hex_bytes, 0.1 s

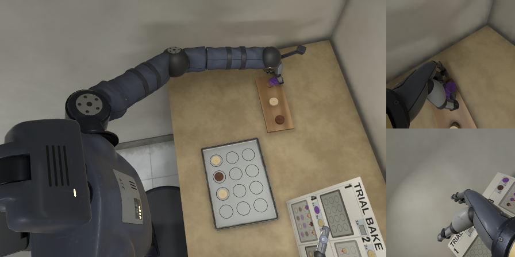R 244 721 6, 62 -17 76, 76 -11 -64, 96, tips 15 -12 123, 21 106 124, 4 106 125, -13 107 122, -28 104 102. L 212 1055 645, 29 92 -24, 5 -27 -96, 29, tips 16 -16 107, 16 -78 108, 6 -43 74, -10 -41 66, -22 -39 59. Camera 1091, -11 92 38, 99 12 0

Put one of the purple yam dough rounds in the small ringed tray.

8008008008008008000008008008008008008008008008008008008008008008007F07F484D8187FA814BE38077DF80180781A800800800800800800800800800800
